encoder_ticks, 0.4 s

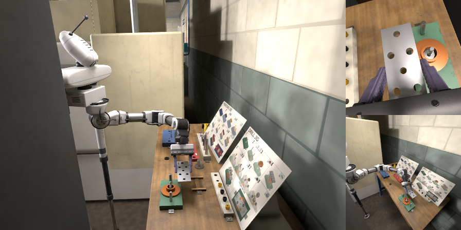R joints -45 81 80 102 85 65 18, 786 -178 113, 18 -59 -79, -96 -29 0, 58. Torso joints 633. Camera 1011 -1083 699, -27 91 -32, 96 28 -3
1539,2972,2963,3210,3020,2787,2257,58,633

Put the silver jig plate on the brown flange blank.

1561,2976,2993,3305,3083,2747,2130,48,633
